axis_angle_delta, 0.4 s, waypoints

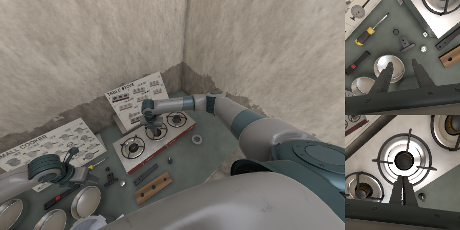R 540 -51 152, 0 0 -100, -46 -89 0, 5. L 365 330 187, 0 0 -100, -26 -97 0, 53. Base. Camera 127 -25 853, 58 -22 -78, -35 -94 0

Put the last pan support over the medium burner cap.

right position: 0.1 -0.1 -2.8; rotation: -1.00 0.06 -0.03 0.3; gripper: 0.0
base: 0.0 0.0 0.0
